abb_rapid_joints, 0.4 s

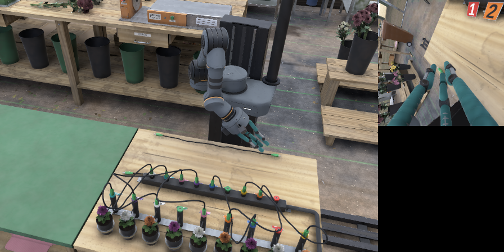R joints 50 -81 31 146 94 55 12, 317 216 906, -13 74 -66, 96 -9 -28, 26. Torso joints 728. Base. Camera 1415 286 1861, -73 -27 -63, -36 93 2
MoveAbsJ [49.7,-81.1,31.1,145.5,93.9,55.1,11.8], vmax, fine, tool0;
g_MoveTo 26.0;
Set_torso [727.5];
Set_base [0.0,0.0,0.0];

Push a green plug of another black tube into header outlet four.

MoveAbsJ [61.1,-95.9,49.3,147.7,104.3,74.3,-8.7], vmax, fine, tool0;
